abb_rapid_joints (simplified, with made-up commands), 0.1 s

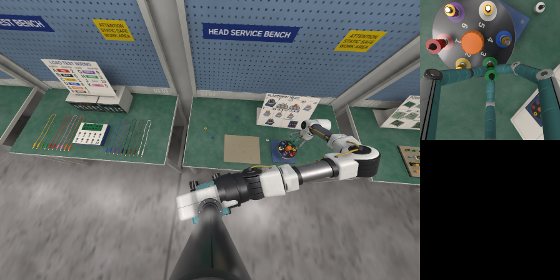R joints 22 110 -67 95 110 -46 4, 226 -758 140, 2 -1 -100, 93 -38 2, 12, tips 0 -11 199, 12 7 199, -10 7 199. Torso joints 480. Base. Camera 27 -29 1179, 35 -9 -93, -26 -96 -1
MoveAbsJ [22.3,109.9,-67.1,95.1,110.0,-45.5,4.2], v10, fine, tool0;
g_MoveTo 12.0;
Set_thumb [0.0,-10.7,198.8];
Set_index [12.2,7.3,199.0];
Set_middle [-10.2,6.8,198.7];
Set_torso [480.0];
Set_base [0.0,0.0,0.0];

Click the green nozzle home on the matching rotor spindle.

MoveAbsJ [22.2,109.8,-67.1,95.1,110.0,-45.5,4.2], v10, fine, tool0;
g_MoveTo 0.0;
Set_thumb [0.0,-4.1,196.4];
Set_index [0.2,2.3,195.0];
Set_middle [-0.9,1.4,195.3];
Set_base [0.0,-0.1,0.0];
